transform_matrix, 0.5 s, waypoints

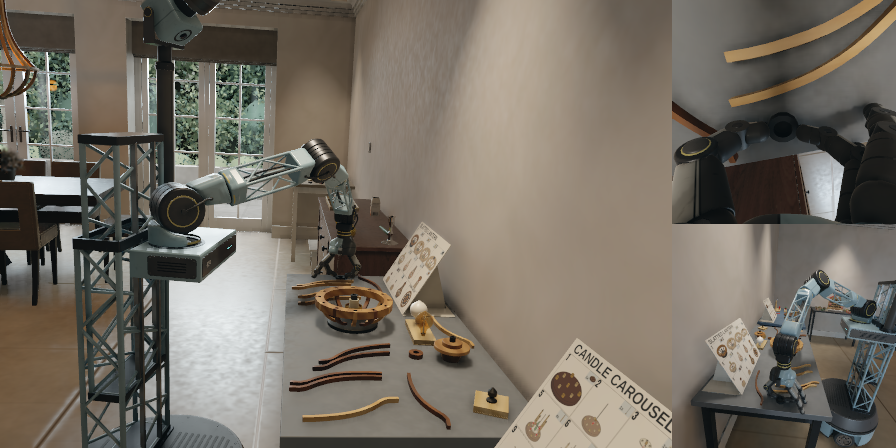R 500 697 10, -2 1 -100, -100 9 2, 32, tips 0 -30 158, 30 108 169, 0 25 160, -30 108 169. Base. Camera 655 -1475 674, -8 98 -20, 99 10 5
matrix: -0.086 -0.996 -0.025 0.500 -0.996 0.086 0.006 0.697 -0.004 0.025 -1.000 0.010; gripper: 0.032; thumb: 0.000 -0.030 0.158; index: 0.030 0.108 0.169; middle: 0.000 0.025 0.160; ring: -0.030 0.108 0.169
base: 0.000 0.000 0.000

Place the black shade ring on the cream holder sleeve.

matrix: -0.086 -0.996 -0.023 0.510 -0.996 0.086 0.006 0.641 -0.004 0.023 -1.000 0.059; gripper: 0.016; thumb: 0.000 -0.025 0.156; index: 0.030 0.104 0.172; middle: 0.000 0.017 0.157; ring: -0.030 0.099 0.174
